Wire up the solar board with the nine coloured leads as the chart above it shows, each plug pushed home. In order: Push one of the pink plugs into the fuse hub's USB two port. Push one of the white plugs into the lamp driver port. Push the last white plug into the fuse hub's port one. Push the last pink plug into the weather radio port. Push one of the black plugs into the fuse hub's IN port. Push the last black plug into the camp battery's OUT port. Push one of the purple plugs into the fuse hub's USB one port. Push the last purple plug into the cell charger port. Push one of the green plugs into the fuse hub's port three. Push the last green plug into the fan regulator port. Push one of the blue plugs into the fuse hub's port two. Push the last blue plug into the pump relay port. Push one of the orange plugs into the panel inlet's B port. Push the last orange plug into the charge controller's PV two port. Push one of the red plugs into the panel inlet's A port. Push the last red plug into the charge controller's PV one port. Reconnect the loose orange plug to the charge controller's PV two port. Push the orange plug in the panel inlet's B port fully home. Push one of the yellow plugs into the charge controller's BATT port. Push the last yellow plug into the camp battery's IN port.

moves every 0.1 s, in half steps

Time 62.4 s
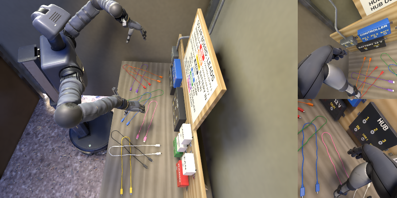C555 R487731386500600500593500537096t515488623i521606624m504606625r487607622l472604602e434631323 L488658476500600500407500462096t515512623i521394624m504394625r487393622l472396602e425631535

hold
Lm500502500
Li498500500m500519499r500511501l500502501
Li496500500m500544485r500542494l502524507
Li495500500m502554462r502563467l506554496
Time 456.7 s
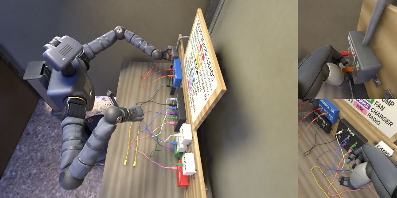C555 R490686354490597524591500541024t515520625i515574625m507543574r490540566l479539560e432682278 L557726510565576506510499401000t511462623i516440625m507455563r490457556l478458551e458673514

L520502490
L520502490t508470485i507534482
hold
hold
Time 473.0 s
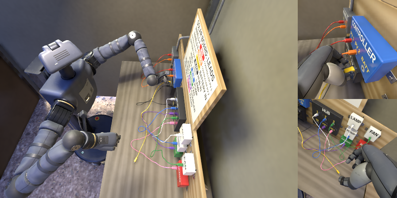C555 R465686321498597526600500508024t515520625i515574625m507543574r490540566l479539560e384682269 L548724447564576504507500400002t518464624i516441625m506455562r490457555l478457550e485661484

hold
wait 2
L511498495499502503500
L521496491499504503500i502513495l500501501
L519496492499504503500
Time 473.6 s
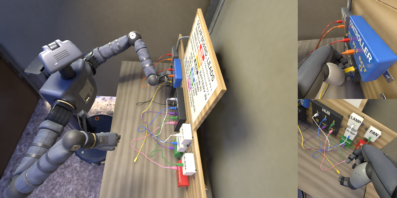C555 R465686321498597526600500508024t515520625i515574625m507543574r490540566l479539560e384682269 L550724446563577503506500400002t518464624i516441625m506455562r490457555l478458550e485662483

L512498497
L507500500
L506500501
L507500503
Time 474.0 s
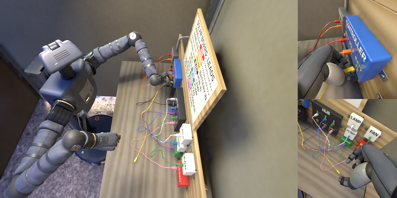C555 R465686321498597526600500508024t515520625i515574625m507543574r490540566l479539560e384682269 L552724446563578503505500400002t518465624i516441624m506455562r490457555l478458551e485662482

L507502503500498500500
Lt500485495i503515494
Lt501482493i503518493m500500501r500500501l501500500
Lt502478492i504521491
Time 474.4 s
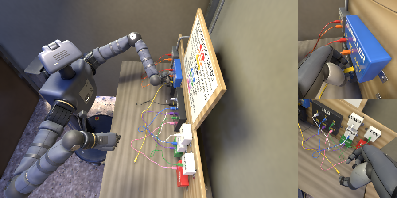C555 R465686321498597526600500508024t515520625i515574625m507543574r490540566l479539560e384682269 L552724446563578503506500400002t517465624i516441624m506455562r490457555l478458551e486662482

Lt502475490i504524489
Lt503473487i505527486
Lt503471486i502530484
Lt504471486
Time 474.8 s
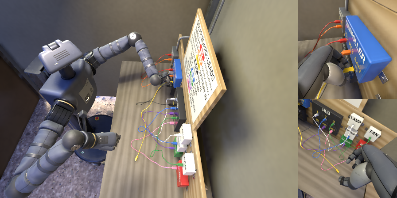C555 R465686321498597526600500508024t515520625i515574625m507543574r490540566l479539560e384682269 L553724446563578503506500400001t516464623i516441624m506455563r490457556l478458551e486662482

Lt503478491i504522490m500500499r500500499
Lt504477490i504524489
Lt504474488i504527486
L504502499500502500500t505470486i505530484
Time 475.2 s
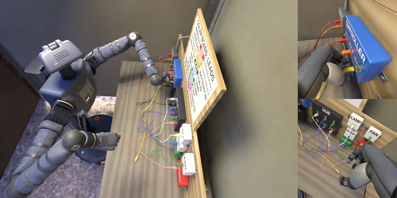C555 R465686321498597526600500508024t515520625i515574625m507543574r490540566l479539560e384682269 L553724446563578503506500400001t516464624i517441624m506455562r490457555l478458551e486662482

L504502499500506500500m500500501
L506502501500508500500
L507504500
hold
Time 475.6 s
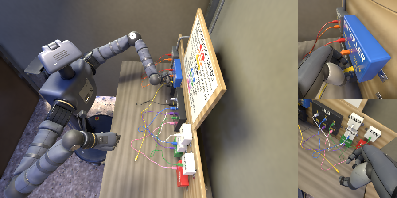C555 R465686321498597526600500508024t515520625i515574625m507543574r490540566l479539560e384682269 L553724446563578501502500400001t517464624i516441624m506455563r490457555l478458551e485662483

L508504497
L509504499499496498500
L511504498499494498500
L513506494500492500500
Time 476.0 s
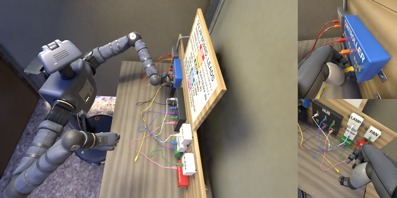C555 R465686321498597526600500508024t515520625i515574625m507543574r490540566l479539560e384682269 L553724446563577502505500400001t517463624i516441624m506455563r490457555l478458551e486662482

L515506493500490500500
L517506494500490500500
L519506492500490500500
L522506493500490500500
